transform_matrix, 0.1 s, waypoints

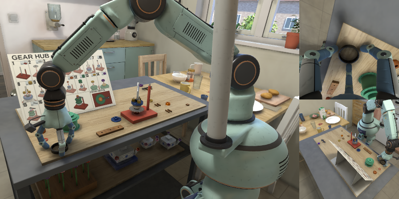R 309 493 26, 1 1 -100, 98 -21 1, 64, tips 0 -40 146, 35 20 147, -35 20 146. Base. Camera -295 715 466, 62 -68 -39, -71 -70 8
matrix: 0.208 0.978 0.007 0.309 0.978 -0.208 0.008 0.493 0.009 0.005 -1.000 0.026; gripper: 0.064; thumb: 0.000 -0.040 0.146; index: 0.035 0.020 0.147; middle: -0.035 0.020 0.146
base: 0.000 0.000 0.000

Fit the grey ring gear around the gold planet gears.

matrix: 0.208 0.978 0.013 0.309 0.978 -0.208 0.010 0.493 0.012 0.011 -1.000 0.026; gripper: 0.055; thumb: 0.000 -0.035 0.146; index: 0.030 0.017 0.147; middle: -0.031 0.018 0.147
